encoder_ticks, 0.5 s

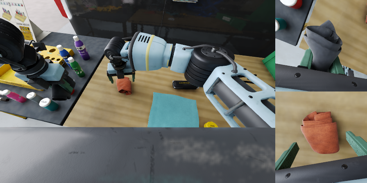R joints 106 -4 -94 67 -100 83 66, 519 86 73, 8 1 -100, 11 -99 0, 110. L joints 106 68 -73 132 -89 98 64, 379 290 192, 8 0 -100, 0 -100 0, 30. Torso joints 440. Base. Head 0 58. Camera 164 0 517, 53 0 -85, 0 -100 0
3252,2000,983,2816,914,2988,2804,110,3252,2820,1221,3555,1035,3162,2779,30,440,0,0,2048,2049,2706

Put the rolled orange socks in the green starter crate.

3199,1981,960,2751,905,2957,2757,110,3252,2820,1221,3555,1036,3162,2779,29,440,0,0,2048,2050,2706
